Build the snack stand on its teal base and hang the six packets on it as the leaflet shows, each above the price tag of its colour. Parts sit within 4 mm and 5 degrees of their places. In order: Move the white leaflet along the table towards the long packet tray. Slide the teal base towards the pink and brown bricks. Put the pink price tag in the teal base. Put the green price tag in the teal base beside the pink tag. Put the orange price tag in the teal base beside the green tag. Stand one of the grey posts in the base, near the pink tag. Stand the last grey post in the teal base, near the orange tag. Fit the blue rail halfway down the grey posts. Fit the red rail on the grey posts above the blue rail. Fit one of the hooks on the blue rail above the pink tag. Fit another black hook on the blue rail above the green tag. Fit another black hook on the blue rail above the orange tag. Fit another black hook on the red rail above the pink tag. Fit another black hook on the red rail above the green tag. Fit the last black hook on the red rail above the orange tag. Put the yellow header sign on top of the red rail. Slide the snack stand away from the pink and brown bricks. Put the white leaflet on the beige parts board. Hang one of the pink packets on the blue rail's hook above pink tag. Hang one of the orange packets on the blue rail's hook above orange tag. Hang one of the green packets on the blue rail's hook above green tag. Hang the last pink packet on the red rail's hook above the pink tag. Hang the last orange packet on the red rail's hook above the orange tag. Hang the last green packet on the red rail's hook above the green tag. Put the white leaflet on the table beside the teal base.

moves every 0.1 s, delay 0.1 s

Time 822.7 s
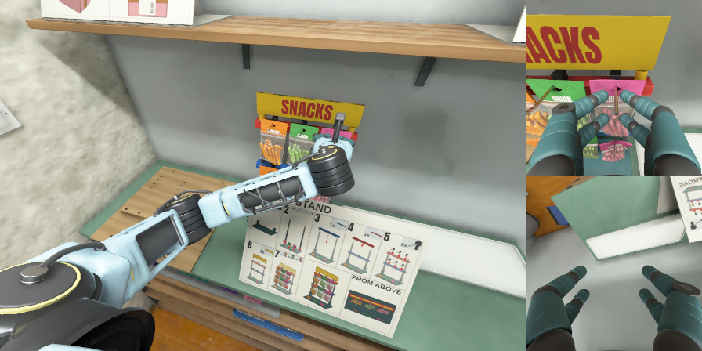C542 R632566279530585544418499557073t518456631i519545631m481544631r481455631e625552186 L548579367529534589595500469014t519515631i519485631m481485631r481515631e462590314 E528542

L491500478
L489499471e495505498
L486497469e493504498
L479490479e489501501
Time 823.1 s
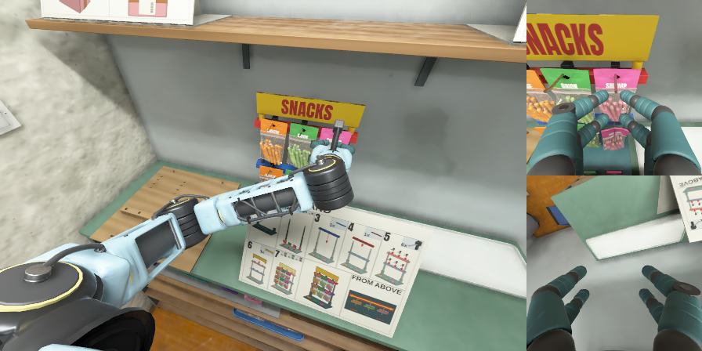C542 R632566279530585544418499557073t518456631i519545631m481544631r481455631e625552186 L545579359529534589595500469014t519515631i519485631m481485631r481515631e460592313 E528542

L475485491e486498503
L480487499
hold
hold
